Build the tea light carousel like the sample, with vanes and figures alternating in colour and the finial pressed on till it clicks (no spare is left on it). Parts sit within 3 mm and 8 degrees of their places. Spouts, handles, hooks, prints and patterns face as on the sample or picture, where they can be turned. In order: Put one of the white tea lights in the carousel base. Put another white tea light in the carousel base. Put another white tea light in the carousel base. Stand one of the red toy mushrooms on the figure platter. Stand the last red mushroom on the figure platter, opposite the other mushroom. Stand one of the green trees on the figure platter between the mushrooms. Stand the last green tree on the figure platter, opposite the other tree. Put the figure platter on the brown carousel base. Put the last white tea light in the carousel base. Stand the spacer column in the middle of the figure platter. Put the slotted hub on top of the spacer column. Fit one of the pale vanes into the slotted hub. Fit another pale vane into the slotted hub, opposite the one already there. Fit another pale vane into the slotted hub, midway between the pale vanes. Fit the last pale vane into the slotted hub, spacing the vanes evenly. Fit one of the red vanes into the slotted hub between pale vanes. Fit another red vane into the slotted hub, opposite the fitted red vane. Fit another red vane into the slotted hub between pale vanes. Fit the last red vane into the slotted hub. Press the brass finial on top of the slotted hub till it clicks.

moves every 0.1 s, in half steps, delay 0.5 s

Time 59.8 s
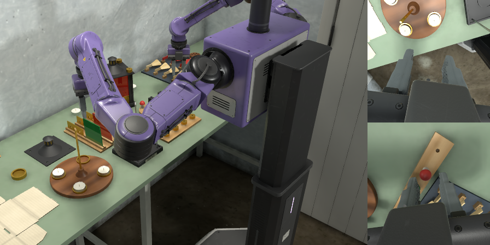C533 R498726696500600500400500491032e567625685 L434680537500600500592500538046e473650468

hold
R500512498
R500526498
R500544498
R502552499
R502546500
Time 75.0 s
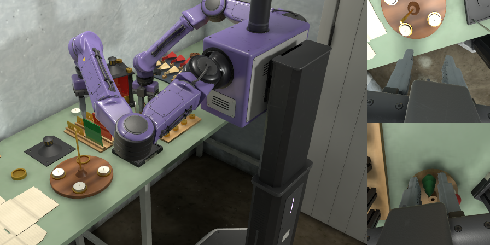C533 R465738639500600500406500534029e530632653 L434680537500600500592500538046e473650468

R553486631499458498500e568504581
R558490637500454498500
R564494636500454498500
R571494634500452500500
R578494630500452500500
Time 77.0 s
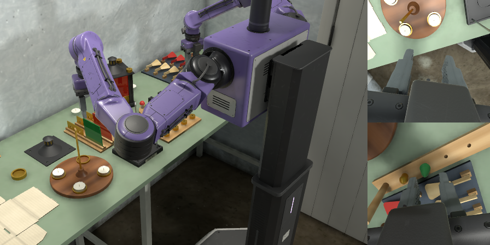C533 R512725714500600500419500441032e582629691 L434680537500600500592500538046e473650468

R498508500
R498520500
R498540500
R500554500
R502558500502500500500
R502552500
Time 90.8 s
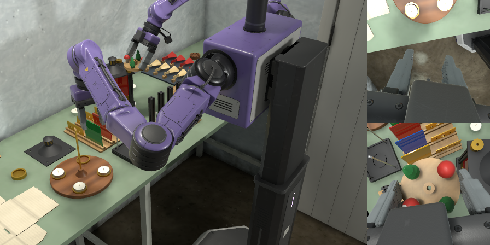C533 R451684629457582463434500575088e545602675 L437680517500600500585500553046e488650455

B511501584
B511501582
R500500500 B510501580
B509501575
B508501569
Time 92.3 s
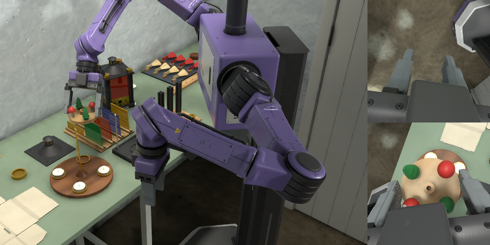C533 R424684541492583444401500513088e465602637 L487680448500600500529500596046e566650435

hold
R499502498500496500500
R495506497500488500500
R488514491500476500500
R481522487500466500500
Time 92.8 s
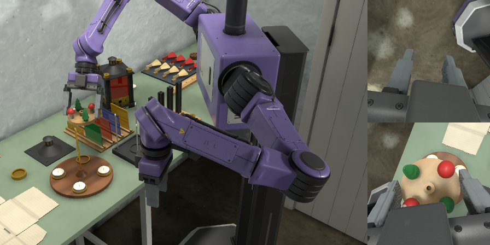C533 R424684540493582444401500512088e464602637 L487680448500600500528500596046e566650435

R477526484500458500500
R477528484498456500500
R481524487498464500500
R488516491498474500500
R493508494
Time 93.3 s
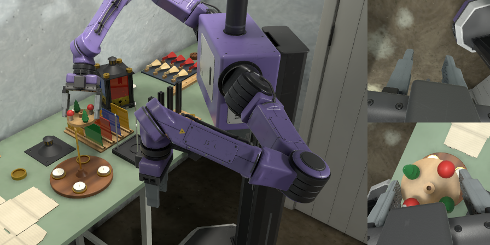C533 R423685539497583444400499504088e463605637 L488680448500600500528500596046e566650435

R499502498
R500500500500498500500
hold
hold
hold
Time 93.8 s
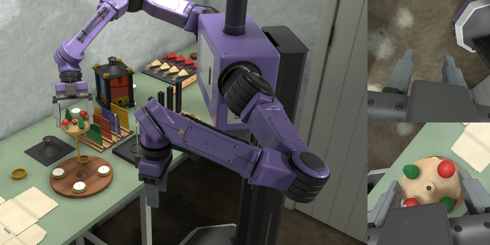C533 R419690537512582444402500479088e456618634 L487680448500600500528500596046e566650435

R500502500
R500506502
R500510502500498500500
R499512504
R497512503
R500512502
R500514502
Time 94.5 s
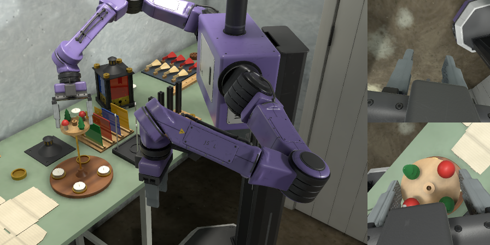C533 R419691536513582445403500477088e455619634 L488680448500600500528500596046e566650435

R500514500
R500514500
R500514500
R500514500
R500514500
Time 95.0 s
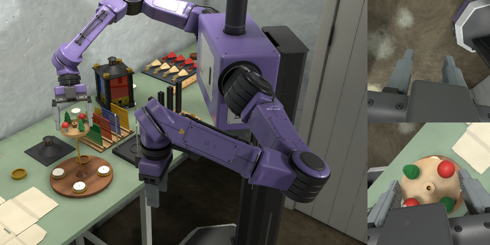C533 R418693537513582445403500476088e455621634 L488680448500600500528500596046e566650435

R500514500
R500514500
R500512500
hold
hold
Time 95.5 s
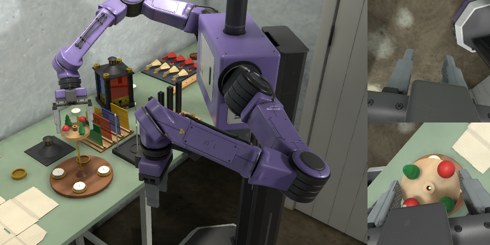C533 R418696537513582445403500476088e455622633 L488680448500600500528500596046e566650435

hold
R500512500
R500526500
R500552500
R500572500
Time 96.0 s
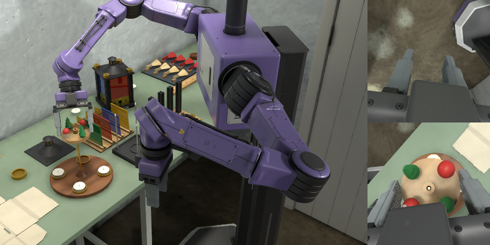C533 R418698537513582445403500476088e454623633 L488680448500600500528500596046e566650435

R502586500
R500592500
R500594500
R500592500
R500586500e495558486
R500574500e499552489
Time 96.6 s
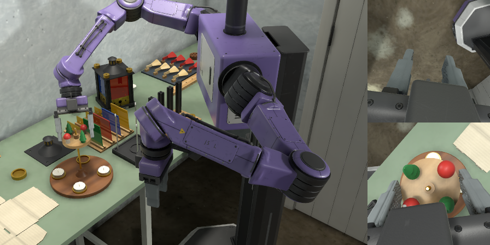C533 R418707537514582445403500476088e453629631 L488680448500600500528500596046e566650435

R500558500
R502540500
R500524500
hold
hold
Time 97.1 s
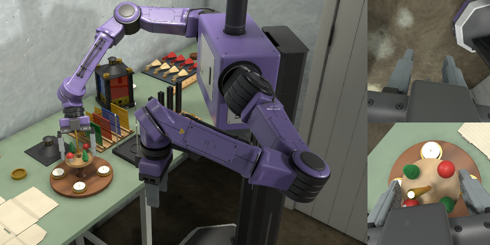C533 R418724537514582445403500476088e452638628 L488680448500600500528500596046e566650435

hold
R500500500500500500510
hold
hold
hold
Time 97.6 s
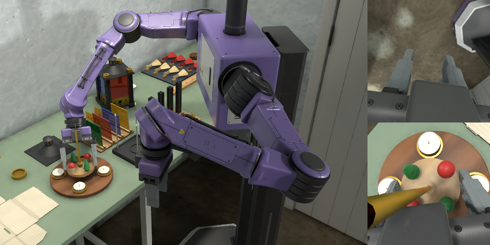C533 R418732537513582445403500476088e452644627 L488680448500600500528500596046e566650435

R501498502
R500488508
R497474518
R492452531
R491436541
R490428541
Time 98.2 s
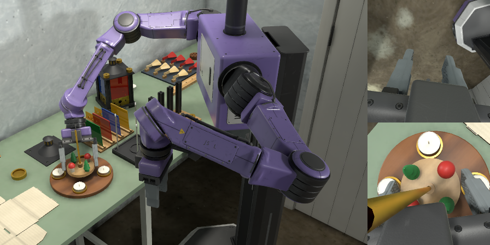C533 R418732537513582445403500476094e452644627 L488680448500600500528500596046e566650435

R487432536502500500500
R471450548508504502500
R451470570514510502461
R427492601520514503500
R410508624524518502500
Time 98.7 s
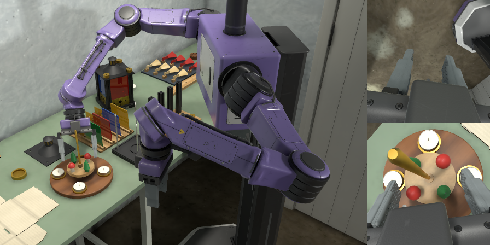C533 R417725542513582445403500476094e452640631 L488680448500600500528500596046e566650435

R404518639528518503500e504502517
R408522648530520504500e502508517
R421524655530520504500
R434526661531520502500
R453524668531522502500
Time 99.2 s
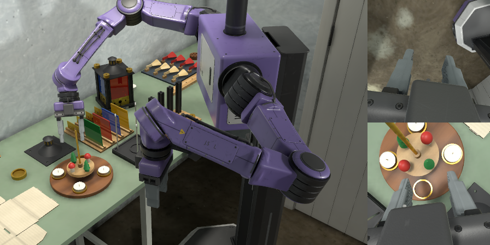C533 R408717555509586451402500482055e453632637 L488680447500600500528500596046e566650435

R470524672531522500500
R492524676531520500500
R509524674532520498500
R520524672530520497500e523486555
R525524668530520497500
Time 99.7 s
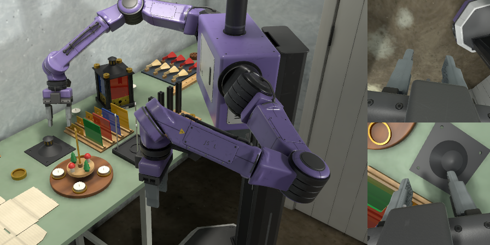C533 R390722588501595470400500497055e454632643 L488680448500600500528500596046e566650435

R524532647526516496500
R522538617520512495500
R514540574513508497500
R507538539
R503526513
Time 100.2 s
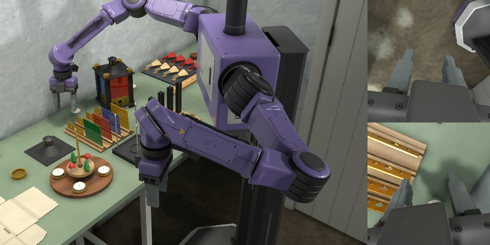C533 R389726620499599489401500510055e457629651 L488680448500600500528500596046e566650435

hold
R500504500
hold
hold
R498510500
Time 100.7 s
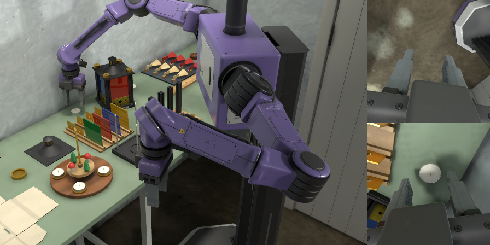C533 R392734639500600500402500517055e459631656 L487680448500600500528500596046e566650435

R498522501
R498534501
R498540501
R500534500
R500524500500500500500
R500512500
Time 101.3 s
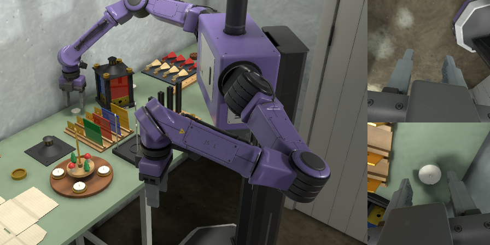C533 R392735640500600500402500517055e459632656 L488680448500600500528500596046e566650435

R500504500500500500480
R500502500
hold
hold
R500498500
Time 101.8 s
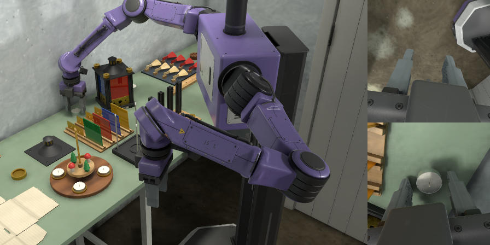C533 R392742640500600500402500517055e458637654 L487680448500600500528500596046e566650435

R500486500
R499470498
R496440483
R493418461e506450500
R487410422e497450479
R482420386e487460453
R478440354
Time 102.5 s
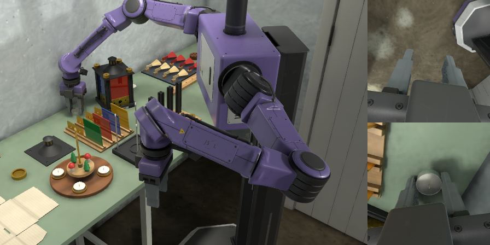C533 R392742640500600500402500517037e458637654 L488680448500600500528500596046e566650435

R476460337500498500500
R489474328
R506482326
R531482330498498500500
R553484336e497478423
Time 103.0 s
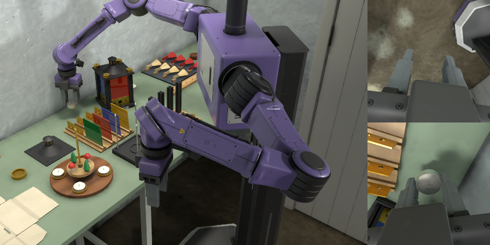C533 R390728630500600500402500517037e458628652 L488680448500600500528500596046e566650435

R575484346e504468435
R594490353500498500500
R601502365
R602520377
R583548404
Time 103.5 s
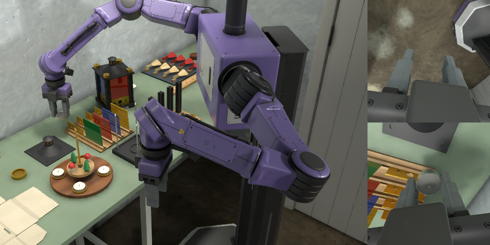C533 R390721596500600500401500516037e454626632 L487680448500600500528500596046e566650435

R561570431
R535572461
R515560481498498500500
R505536495
hold
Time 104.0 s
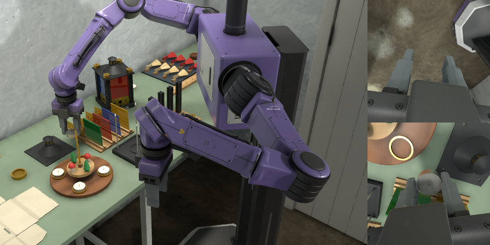C533 R408720566500600500401500515037e456619617 L488680448500600500528500596046e566650435

R502506500500500500500
R500502500
hold
hold
R500502502
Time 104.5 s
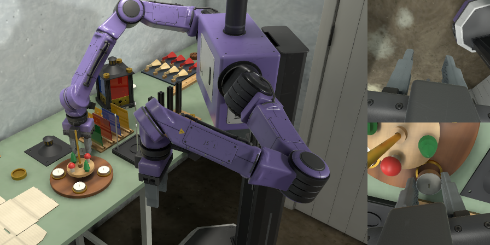C533 R416733557500600500401500515037e455624609 L487680448500600500528500596046e566650435

R500506502
R500510500
R498512500
R498514500500498500500
R498516500
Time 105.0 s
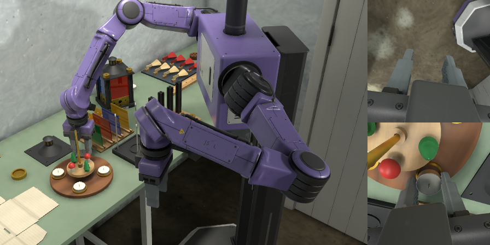C533 R416733557500600500401500515037e455625609 L487680448500600500528500596046e566650435

R500516500e497516505
R500514500e497514503
R500514502
R500514500
R500512500
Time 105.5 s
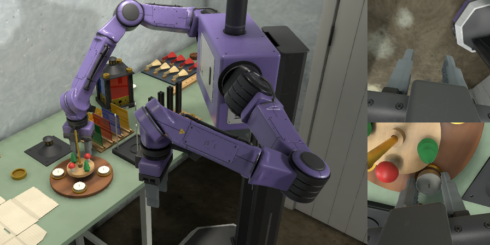C533 R416736557500600500401500514037e455627608 L488680448500600500528500596046e566650435

R500500500
hold
hold
hold
hold
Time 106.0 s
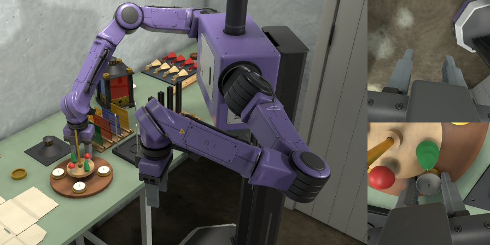C533 R415738557500600500401500514037e455629608 L488680448500600500528500596046e566650435

hold
R500500500500500500509
hold
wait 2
R500498500
R500488500
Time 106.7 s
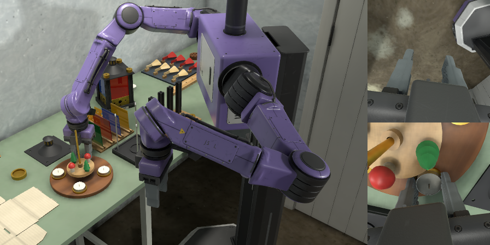C533 R415738557500600500401500514037e455629608 L488680448500600500528500596046e566650435

R500474500
R501442502500502500500
R504412507500504500500
R506378518498514500500
R510362534498524500500
R517358554498538500500e539390566
R522368574498552500486
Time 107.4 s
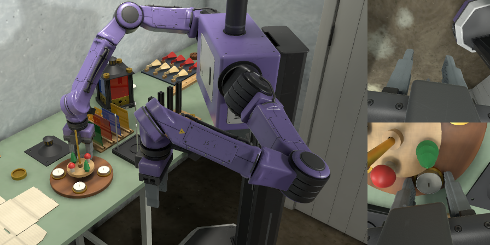C533 R415737557500600500401500514046e455628609 L488680448500600500528500596046e566650435

R528388592498564500500
R531408605498574501500
R535428614498582501500
R538446619498586501500
R538460623498588501500
